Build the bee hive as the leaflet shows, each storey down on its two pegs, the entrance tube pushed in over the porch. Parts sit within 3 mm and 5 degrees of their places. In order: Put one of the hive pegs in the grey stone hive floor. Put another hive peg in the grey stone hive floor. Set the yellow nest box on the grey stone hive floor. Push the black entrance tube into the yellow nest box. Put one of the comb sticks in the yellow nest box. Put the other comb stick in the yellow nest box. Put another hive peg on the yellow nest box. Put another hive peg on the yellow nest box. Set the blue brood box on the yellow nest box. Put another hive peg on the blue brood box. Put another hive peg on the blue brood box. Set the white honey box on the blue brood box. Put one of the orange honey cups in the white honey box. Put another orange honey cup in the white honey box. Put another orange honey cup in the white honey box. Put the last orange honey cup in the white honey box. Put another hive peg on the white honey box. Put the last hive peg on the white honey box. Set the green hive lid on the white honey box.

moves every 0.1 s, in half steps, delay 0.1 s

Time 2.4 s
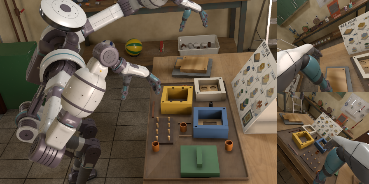C535 R484695531501600500597499524119t521486652i530630654m506630655e389717477 L557687670500600500403500476119t522514652i530370654m506370654e464676748

hold
R500496500 L500496500
R499488498e513502501 L499486498e508510491
R497478500e520498503 L499474498e511514485
R500466500e520486503 L499466498e508504484
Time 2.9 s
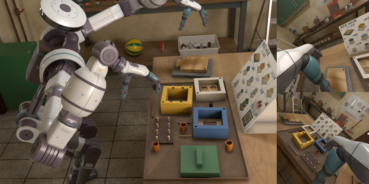C535 R483692531501600500597499524119t521486652i530630654m506630655e392717477 L557684670500600500403500476119t522514652i530370654m506370654e466678747

R500458500e517472503 L498456501e505490484
R498450501500500500500e518466501 L498450501e504484482
R498442501e524462502 L500442500502500499500e505476479
R500446500e521462502 L500446500e503474480
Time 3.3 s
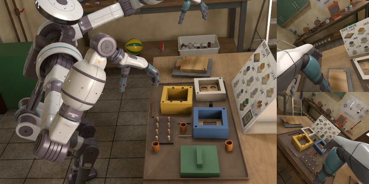C535 R483681531501600501597499524119t521486652i530630654m506630655e396710477 L557672670500600500403500476119t522514652i530370654m506370654e467674742

R502452499e514462502 L500450500e501472484
R500456500e508462501 L500456500e501470487
R500456500499500498500e506462501 L500456500e499468488
R500452500e508462501 L500454500e501468487
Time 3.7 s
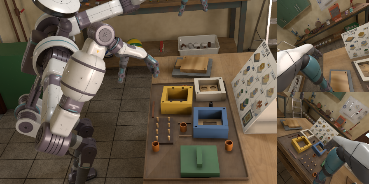C535 R483670531501600500597499524119t521486652i530630654m506630655e399701478 L557662670500600500403500476119t522514652i530370654m506370654e467667739

R500452500e508460501 L500452500e499468486
R500456500e506462501 L500456500e499468488
R500458500e506464501 L499458498e497468490
R500458500e506464501 L500460500e497470490
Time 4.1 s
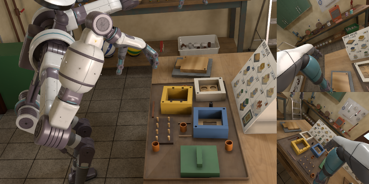C535 R483660531502600500597498524119t521486652i530630654m506630655e401693478 L556652670500600500403500476119t522514652i530370654m506370654e466660736

R500458500e506464501 L500456500e498470487
R500460500e503466500 L500460500e496472488
R500460500e503464500 L500460500e495470486
R500460500e504464502 L500460500e494470485
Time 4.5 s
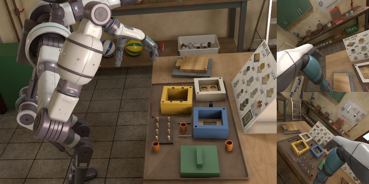C535 R483651531502600500597498524119t521486652i530630654m506630655e402684478 L557642670501600500403501476119t522514652i530370654m506370654e466653733

R500462500e501464502 L500464500e494472485
R500470500e500470503 L501474502e494480485
R503482500e500480503 L503488500e494492485
R504492502501500502500e505492504 L504500499e498506484
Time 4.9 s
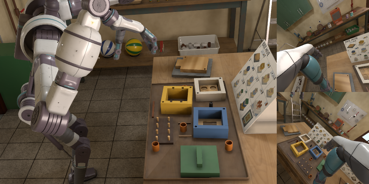C535 R483645531501600500597499524119t521486652i530630654m506630655e402678479 L557636670501600500403500476119t522514652i530370654m506370654e464649730

R503500500e507502502 L504506499500500503500e502512486
hold
L500494500
hold
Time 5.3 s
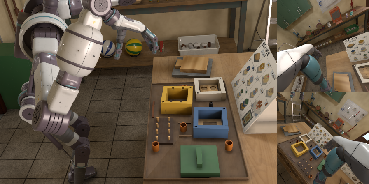C535 R484645531500600501597499524119t521486652i530630654m506630655e403678479 L558638670499600500403499476119t522514652i530370654m506370654e465651728

hold
B500499500
B500496499
B500493497
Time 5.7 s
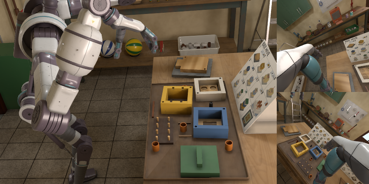C535 R484644531501600500597499524119t521486652i530630654m506630655e403678478 L557637670499600500403499476119t522514652i530370654m506370654e465651728

B500489496
R499502496500500500500 B500485495
B499482494
B499479493
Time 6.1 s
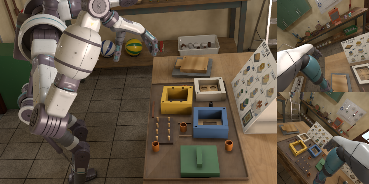C535 R483645523501600500597499523119t521486652i530630654m506630655e402678472 L559637660499600500403499477119t522514652i530370654m506370654e467651720

B500476493
B500473492
B499471490
B499469489
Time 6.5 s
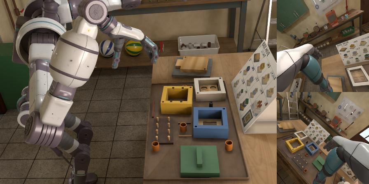C535 R483645508501600500598499520119t521486652i530630654m506630655e400678459 L562637644499600500402499480119t522514652i530370654m506370654e472651706

B499467489
B499465489
B499463488
R502500499 B499462488
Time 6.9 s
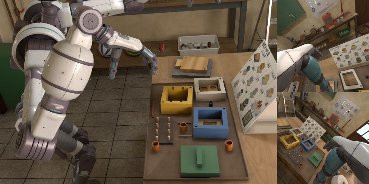C535 R481645489501600500599499517119t521486652i530630654m506630655e397678443 L565637621499600500401499483119t522514652i530370654m506370654e477650686

B499462488
B499462487
B499461487
B499462488
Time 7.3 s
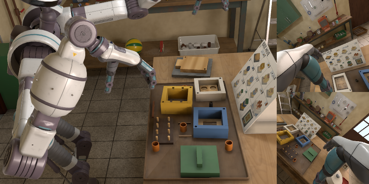C535 R479645467501600500599499513119t521486652i530630654m506630655e393678424 L568637596499600500401499487119t522514652i530370654m506370654e483650665

B499463488
B499464488
B499465488
B500467489
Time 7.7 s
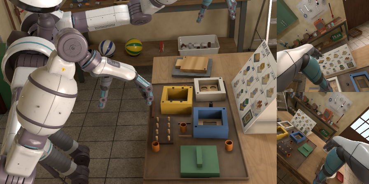C535 R476645446501600500600499509119t521486652i530630654m506630655e388678407 L570637573499600500400499491119t522514652i530370654m506370654e487650644

B500469490
B499471491
B499474492
B499477492
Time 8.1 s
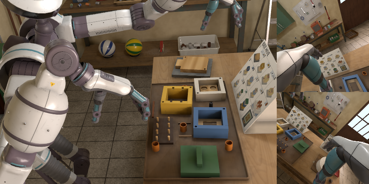C535 R474645430501600500600499507119t521486652i530630654m506630655e384678394 L571637554499600500400499494119t522514652i530370654m506370654e490650628

B500480493
B500483494
B500486496
B500489497
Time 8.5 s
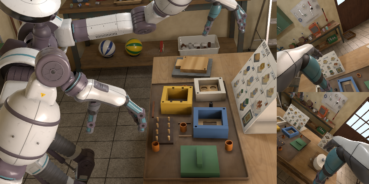C535 R471645420501600500600499505119t521486652i530630654m506630655e382678386 L571637542499600500400499495119t522514652i530370654m506370654e491650618

B500493498
hold
hold
L499500506499500498500
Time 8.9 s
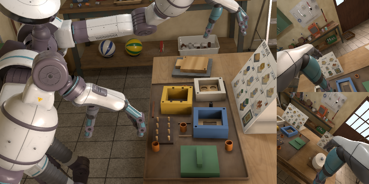C535 R471645418501600500600499504119t521486652i530630654m506630655e381678384 L571637539499600500400499496119t522514652i530370654m506370654e492650615

hold
hold
hold
hold
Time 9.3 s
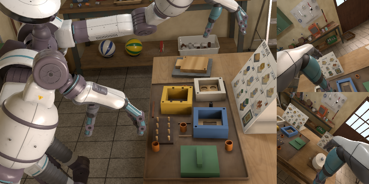C535 R471645419501600500600499504119t521486652i530630654m506630655e381678384 L571637540500600500400500496119t522514652i530370654m506370654e492651616

hold
hold
hold
Ri499500500m500495500
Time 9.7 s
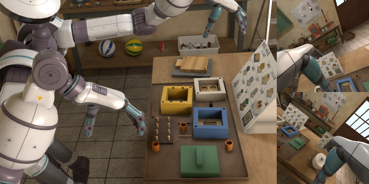C535 R471645419501600500600499504119t521486652i530630654m506630655e381678384 L571637540500600500400500496119t522514652i530370654m506370654e492651616

Ri496500500m500471496
Ri494500499m501438475
Ri493500499m502436452
Rm502458448
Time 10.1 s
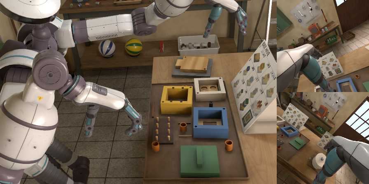C535 R471645419501600500600499504093t521486652i524629653m507571631e381678384 L571637540500600500400500496119t522514652i530370654m506370654e492651616

Rm502484467
hold
Rm501498493
hold
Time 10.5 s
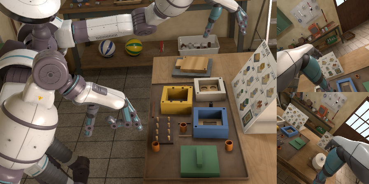C535 R471645419501600500600499504086t521486652i522630653m509555597e381678384 L571637540500600500400500496119t522514652i530370654m506370654e492651616

hold
hold
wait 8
Li498500500m500515500
Li495500500m500547489
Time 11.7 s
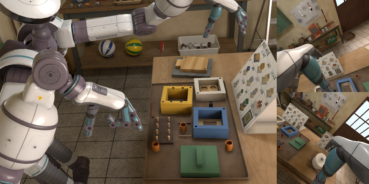C535 R471645419501600500600499504086t521486652i522630653m509555593e381678384 L571637540500600500400500496119t522514652i530370654m506373655e492651616

Li493500499m502568461
Li494500499m503557442
Lm503529452
hold
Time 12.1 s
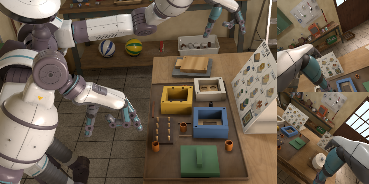C535 R471645419501600500600499504086t521486652i522630653m509555593e381678384 L571637540500600500400500496086t522514652i522371653m509444601e492651616

Lm500501492
hold
Lm500500499
hold
R498506507t500503501i500489502 L491502502t500497501i500511502e498498511
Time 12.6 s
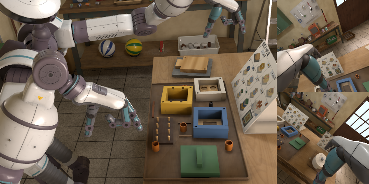C535 R471645419501600500600499504086t521486652i522630653m509555593e381678384 L571637540500600500400500496085t522514652i522371653m508445593e492651616

R493518515t500507501i500486502 L475504506500502500500t500493501i500514502e496496532
R491540524500502500500t500510501i500485501 L456518515500504500500t500490501i500515501e494496559
R488566528500506500500t500511500i500488500 L443540520500506500500t500489500i500512500e488498585
R488584528500508500500t500510500i500489500 L438560521500508500500t499490500i499511500e481496599
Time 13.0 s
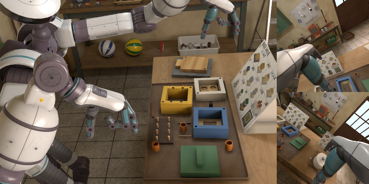C535 R470651422501600500600499503069t522495653i522614654m509555593e379685385 L564641542501600500400501498069t522505653i522386654m508446593e490650628

R489596525500508500500t500510500i500489500 L440576519498512501500t499490500i499511500e479510593
R491600524498508501500t500511500i500489500 L442586515498514504500t500489500i500511500e480540574
R491602524500510503500t500511500i500489500 L446594515498516504500t500489500i500511500e483564557
R491596522501510502500t500512500i500489500e448558528 L451590514500518503500t500488500i500511500e480566554
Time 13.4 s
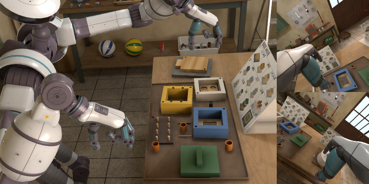C535 R467672428500600500600500497050t522508653i522600654m509555593e371702391 L551657546501600500400501507049t521492653i521400654m508446593e486658645

R491588522500506500500t500511500i501489500e435538523 L451592514500518503500t500489500i501511500e476566552
R491568519500504500500t500511500i501489500e445526520 L449592515500520503500t500489500i501511500e472566550
R492546516t500510500i500496500 L449590515500522503500t500490500i501511500e468564551
R497528510t500510500i500496500 L452594515500524503500t500490500i501509500e465562550
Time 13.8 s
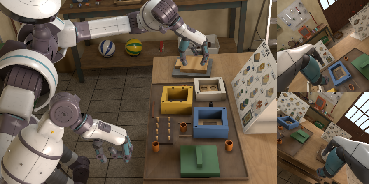C535 R466690432500600500600500492030t522521653i523587654m509555593e360709396 L540677549501600500402501521029t521479653i522413654m508446593e480672657

Rt500505500i500501500 L455596513500524503500t500490500i500504500e462562550
Rt500504499i501492499m500500498 L455594513498522501500t500490500i500503500e460566544
Rt500499500i500499500m499500500 L453592514500520500500t500499500i500503500e458574538
R498500501t500502500 L452594515501518502500t501490498i502514497m500500497
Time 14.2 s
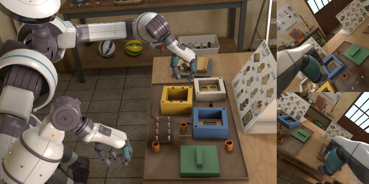C535 R465692433500600500600500492020t522528653i523583654m509555592e360710397 L530698552501600500407500537014t521468653i523420655m508446593e471686667

Rt500504500i500498500m500500501 L452590513500516503500t500499500i500500501m500499500
Rt501516497i502486497m500500497 L453592514498514501500i499498500m500500501
Rt500501500i500501500m501500500 L453594514500512500500t501492499i501504499m500500499
Rt499498501i499505501m500500501 L457590512500510500500t500499500i500497500m500500501e455540533
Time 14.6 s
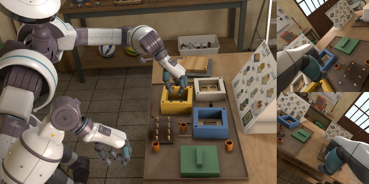C535 R465692433500600500600500492008t522537652i524576653m508555591e360710397 L519718555500600500412500548010t521465653i524423655m508445593e461698675

Rt499494502m500500502 L464582509498508501500e460534527
L475568506t499503501m500500501e469528518
L490548503500502500500e479520508
L498528501
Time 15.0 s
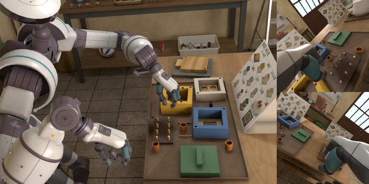C535 R465692433500600500600500492018t521532653i523584655m509555593e360710397 L513734557500600500415500552010t521463653i524421655m509445593e454704679

hold
L500504500
hold
hold
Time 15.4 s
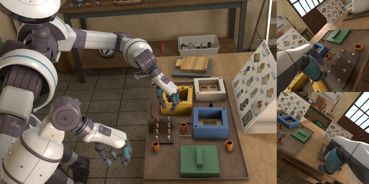C535 R465692433500600500600500492018t521532654i523584655m509555593e360710397 L513737557500600500415500552010t521464653i524421655m509445593e453705679

hold
Le505486504
Le514462512
Le517446517
Le516442515
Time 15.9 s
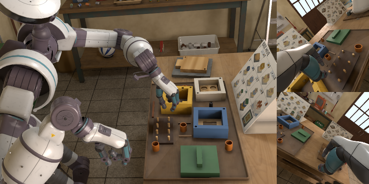C535 R465692433500600500600500492018t521532654i523584655m509555593e360710396 L513737557500600500415500552010t521463653i524421655m509445593e456698681

Le517440513
Le515440511
L500500500e514440509
Le515440507
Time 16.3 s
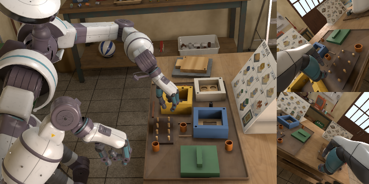C535 R465692433500600500600500492018t521532654i523584655m509555593e360710397 L513737557500600500415500552010t521463653i524421655m509445593e459685683

Le515442504
Le515442504
Le514440502
Le513440498
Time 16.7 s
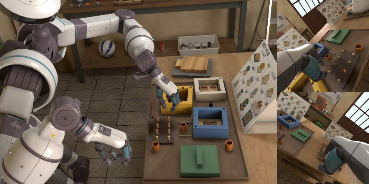C535 R465692433500600500600500492018t521532654i523584655m509555593e360710396 L513737557500600500415500552010t521463653i524421655m509445593e462673684

Le512438496
Le512440493
L499498498e513440491
Le512442489
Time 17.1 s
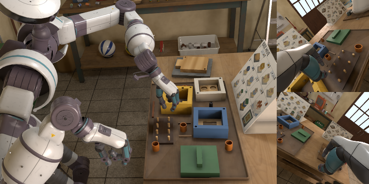C535 R465692433500600500600500492018t521532654i523584655m509555593e360710397 L513737557500600500415500552010t521463653i524421655m509445593e465659682

Le511438487
Le509446488
hold
hold
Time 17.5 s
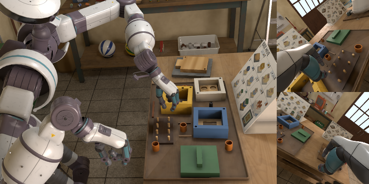C535 R465692433500600500600500492018t521532654i523584655m509555593e360710397 L513737557500600500415500552010t521463653i524421655m509445593e467649680

L501500502
hold
hold
L500514497498502501500
